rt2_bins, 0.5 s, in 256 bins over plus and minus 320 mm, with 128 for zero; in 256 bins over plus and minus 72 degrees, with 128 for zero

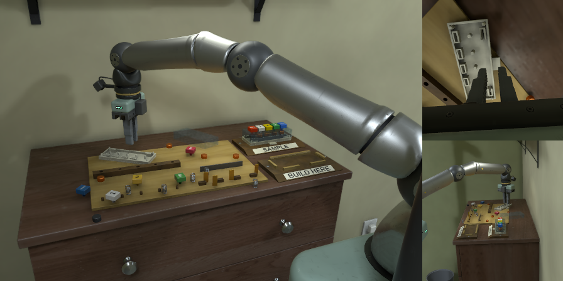R 642 393 55, 0 0 -100, 83 -56 0, 16. Base. Camera -296 517 433, 86 -33 -38, -35 -94 2

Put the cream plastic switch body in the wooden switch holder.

0 128 129 118 128 128 129 218 128 128 128
